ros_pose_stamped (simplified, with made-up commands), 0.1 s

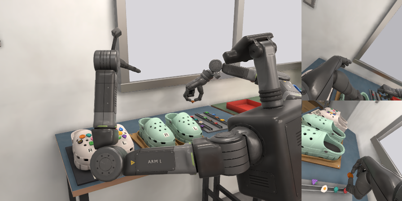R 620 -204 127, 10 3 -99, 56 82 8, 6, tips 18 31 107, 18 61 109, 6 45 67, -10 41 60, -22 41 54. L 565 231 359, 21 -90 -38, -98 -21 -3, 96, tips 15 12 123, 21 -106 124, 4 -106 125, -13 -107 122, -28 -104 102. Base. Camera -279 761 509, 76 -58 -27, -61 -79 -3
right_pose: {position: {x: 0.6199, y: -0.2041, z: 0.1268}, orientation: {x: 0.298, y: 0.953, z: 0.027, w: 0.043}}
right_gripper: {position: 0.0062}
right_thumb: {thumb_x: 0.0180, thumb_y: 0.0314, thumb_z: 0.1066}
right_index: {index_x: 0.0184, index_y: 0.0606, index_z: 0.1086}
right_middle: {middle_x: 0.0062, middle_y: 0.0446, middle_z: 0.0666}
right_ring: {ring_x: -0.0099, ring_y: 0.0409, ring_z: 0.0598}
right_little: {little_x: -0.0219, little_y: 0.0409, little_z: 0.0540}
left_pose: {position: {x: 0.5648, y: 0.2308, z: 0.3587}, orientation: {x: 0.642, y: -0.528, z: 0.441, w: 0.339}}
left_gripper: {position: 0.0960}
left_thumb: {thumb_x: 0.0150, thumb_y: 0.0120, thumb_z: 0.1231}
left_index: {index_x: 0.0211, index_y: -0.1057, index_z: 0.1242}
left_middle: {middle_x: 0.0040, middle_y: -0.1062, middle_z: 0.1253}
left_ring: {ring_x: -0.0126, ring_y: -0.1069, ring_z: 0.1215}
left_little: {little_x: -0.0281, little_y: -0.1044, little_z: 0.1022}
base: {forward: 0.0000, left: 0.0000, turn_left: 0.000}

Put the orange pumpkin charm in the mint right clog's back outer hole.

right_pose: {position: {x: 0.6021, y: -0.1492, z: 0.1375}, orientation: {x: 0.383, y: 0.921, z: 0.038, w: 0.062}}
right_gripper: {position: 0.0000}
right_thumb: {thumb_x: 0.0184, thumb_y: 0.0340, thumb_z: 0.1054}
right_index: {index_x: 0.0188, index_y: 0.0563, index_z: 0.1061}
right_middle: {middle_x: 0.0062, middle_y: 0.0441, middle_z: 0.0670}
right_ring: {ring_x: -0.0099, ring_y: 0.0410, ring_z: 0.0597}
right_little: {little_x: -0.0214, little_y: 0.0400, little_z: 0.0546}
left_pose: {position: {x: 0.5649, y: 0.2309, z: 0.3588}, orientation: {x: 0.642, y: -0.528, z: 0.441, w: 0.339}}
base: {forward: 0.0001, left: 0.0002, turn_left: 0.000}
